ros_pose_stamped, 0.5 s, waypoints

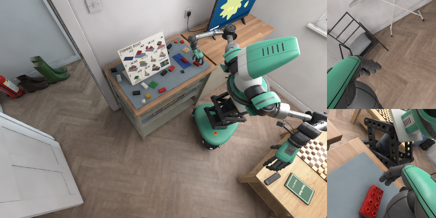R 238 -436 54, 0 0 -100, -57 82 0, 80, tips 15 -1 124, 23 94 125, 6 94 125, -10 40 66, -21 39 59. L 245 500 265, 0 1 -100, -77 -64 0, 96, tips 15 12 123, 21 -106 124, 4 -106 125, -13 -107 122, -28 -104 102. Base. Camera 865 476 1054, -16 -44 -88, -96 26 4
right_pose: {position: {x: 0.2380, y: -0.4360, z: 0.0536}, orientation: {x: -0.299, y: 0.954, z: 0.000, w: 0.000}}
right_gripper: {position: 0.0799}
right_thumb: {thumb_x: 0.0151, thumb_y: -0.0009, thumb_z: 0.1242}
right_index: {index_x: 0.0233, index_y: 0.0937, index_z: 0.1251}
right_middle: {middle_x: 0.0064, middle_y: 0.0943, middle_z: 0.1252}
right_ring: {ring_x: -0.0096, ring_y: 0.0400, ring_z: 0.0661}
right_little: {little_x: -0.0213, little_y: 0.0394, little_z: 0.0593}
left_pose: {position: {x: 0.2447, y: 0.4999, z: 0.2654}, orientation: {x: -0.905, y: 0.426, z: 0.001, w: 0.003}}
left_gripper: {position: 0.0960}
left_thumb: {thumb_x: 0.0151, thumb_y: 0.0120, thumb_z: 0.1231}
left_index: {index_x: 0.0211, index_y: -0.1057, index_z: 0.1242}
left_middle: {middle_x: 0.0040, middle_y: -0.1063, middle_z: 0.1253}
left_ring: {ring_x: -0.0125, ring_y: -0.1068, ring_z: 0.1216}
left_little: {little_x: -0.0281, little_y: -0.1044, little_z: 0.1022}
base: {forward: 0.0000, left: 0.0000, turn_left: 0.000}

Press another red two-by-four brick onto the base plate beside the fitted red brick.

right_pose: {position: {x: 0.2379, y: -0.4369, z: 0.0333}, orientation: {x: -0.299, y: 0.954, z: 0.000, w: 0.001}}
right_gripper: {position: 0.0801}
right_thumb: {thumb_x: 0.0152, thumb_y: -0.0009, thumb_z: 0.1242}
right_index: {index_x: 0.0232, index_y: 0.0939, index_z: 0.1251}
right_middle: {middle_x: 0.0063, middle_y: 0.0942, middle_z: 0.1252}
right_ring: {ring_x: -0.0097, ring_y: 0.0401, ring_z: 0.0662}
right_little: {little_x: -0.0210, little_y: 0.0392, little_z: 0.0594}
left_pose: {position: {x: 0.2447, y: 0.4999, z: 0.2655}, orientation: {x: -0.905, y: 0.426, z: 0.002, w: 0.003}}
base: {forward: -0.0001, left: 0.0000, turn_left: 0.000}
